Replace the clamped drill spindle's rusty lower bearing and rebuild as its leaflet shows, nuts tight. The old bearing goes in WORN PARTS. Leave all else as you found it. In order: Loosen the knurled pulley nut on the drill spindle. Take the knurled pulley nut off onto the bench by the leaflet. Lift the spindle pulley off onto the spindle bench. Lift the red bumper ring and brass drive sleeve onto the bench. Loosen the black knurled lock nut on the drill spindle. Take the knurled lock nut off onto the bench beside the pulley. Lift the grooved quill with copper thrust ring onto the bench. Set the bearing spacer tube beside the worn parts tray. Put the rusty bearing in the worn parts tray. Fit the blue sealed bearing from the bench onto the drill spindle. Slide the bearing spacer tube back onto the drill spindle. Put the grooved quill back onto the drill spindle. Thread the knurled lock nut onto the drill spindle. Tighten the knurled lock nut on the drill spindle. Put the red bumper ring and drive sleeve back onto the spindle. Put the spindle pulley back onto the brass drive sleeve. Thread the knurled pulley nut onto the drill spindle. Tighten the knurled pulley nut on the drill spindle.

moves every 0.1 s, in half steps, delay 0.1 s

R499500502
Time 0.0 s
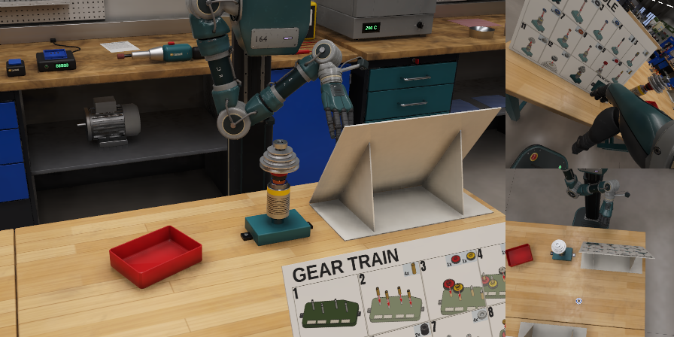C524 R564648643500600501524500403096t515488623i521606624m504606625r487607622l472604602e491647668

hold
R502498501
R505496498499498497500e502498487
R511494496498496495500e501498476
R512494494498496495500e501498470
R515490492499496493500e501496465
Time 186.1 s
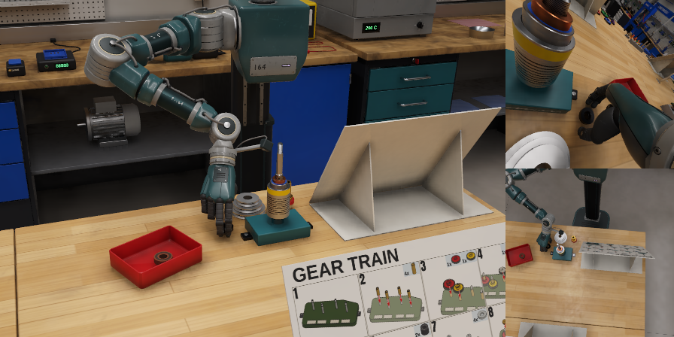C524 R489675563500600500494500400049t515515625i523579625m506579625r491540566l479539559e418589605

hold
Rt500503500i500497500m500497500
Rt500508500i500492500m500492500
Rt500512500i500488500m500488500
Rt500512500i500489500m500489500
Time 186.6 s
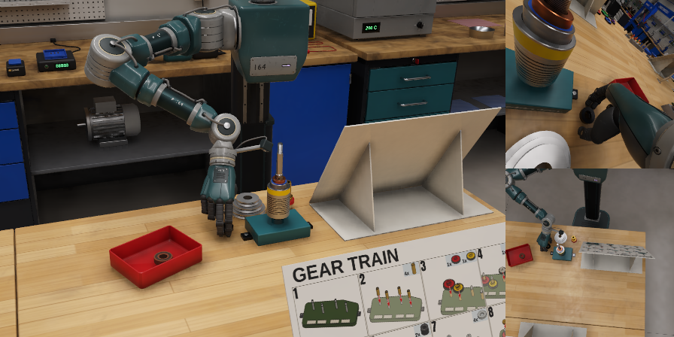C524 R489675563500600500494500400042t515517625i523574626m506574625r491540566l479539559e419589605

Rt500505500i500495500m500495500
Rt500503499m500499499
Rt501510497i500497498m500497498r499501498l500500499
Rt501517496i499494498m500494497r500500497l500500497
Rt501519496i499493498m500493498l501500497
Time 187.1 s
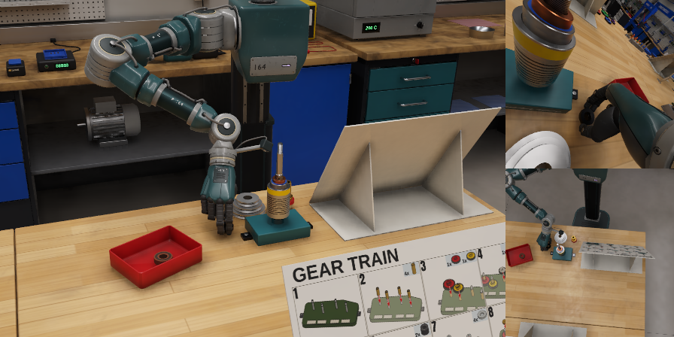C524 R489675563500600500494500400031t515522624i524568625m506568625r490540565l479539559e419589605

Ri499492499m500492498r500500497
Ri499492498r500500497l501501497
Ri499491498
Rr500500497
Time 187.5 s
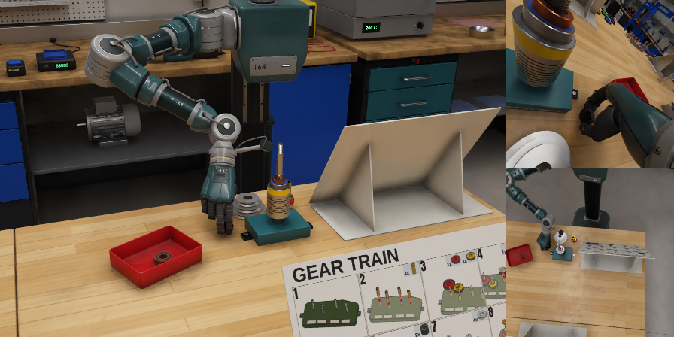C524 R489675563500600500494500400029t515523624i524567625m507568625r490540561l479539555e419589605

R501498503i499492498r500500497l500500498
R501486503
R502468501
R504448502500494500500t502517496r499501498l500501498
R503434504500486500500
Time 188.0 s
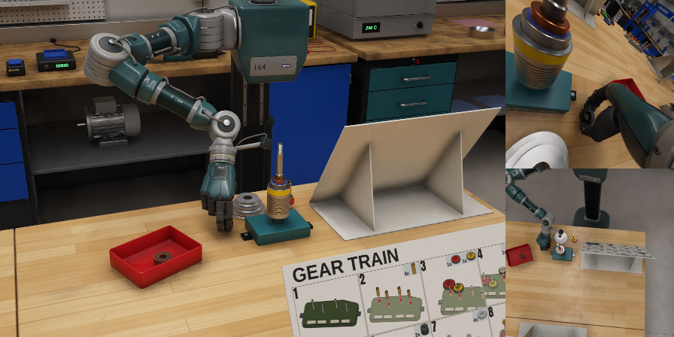C524 R489672563500600500494500400029t515524624i524567625m507568625r491540558l479540553e418588606

R505430503500470500500
R510434503499454502500m499491497r500502499l500501499e467462531
R513436502501434503500e465460536
R514438503502420501500e468458538
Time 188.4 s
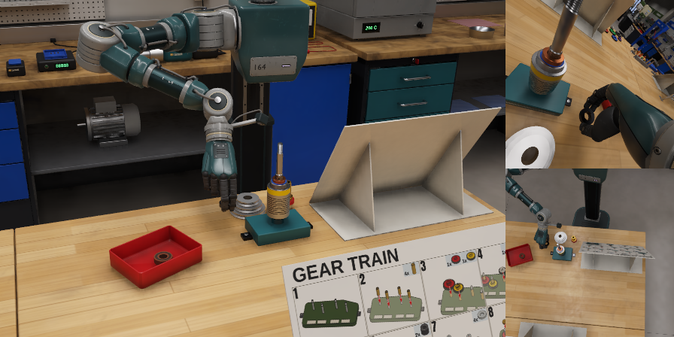C524 R490658563500600500516500401029t515524624i524567625m506568625r490541556l479541551e412581611

R514444503500420500500e479460530
R513450500500430500500
R513454500500436500500
R513456500500436500500e496500505
